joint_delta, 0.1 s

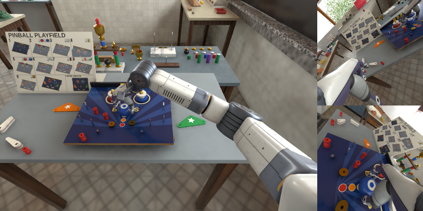R joints 63 18 -60 84 56 -69 8, 619 20 863, 0 0 -100, 68 74 0, 50, tips 15 13 124, 24 79 125, 6 79 125, -9 40 60, -21 39 54. L joints -26 67 59 128 82 -91 13, 377 442 1006, 0 0 -100, -99 10 0, 72, tips 15 13 123, 15 -106 124, 6 -43 75, -10 -40 66, -22 -39 59. Torso joints 619. Base. Head -13 44. Camera 130 -18 1334, 70 -16 -70, -22 -98 0

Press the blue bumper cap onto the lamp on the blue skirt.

R500500500500500500500485t502530493i498484497m500484496r499501497l500501499 L500500500500500500500499t500500500i500500500m500500500r500500500l501501500 B500500500
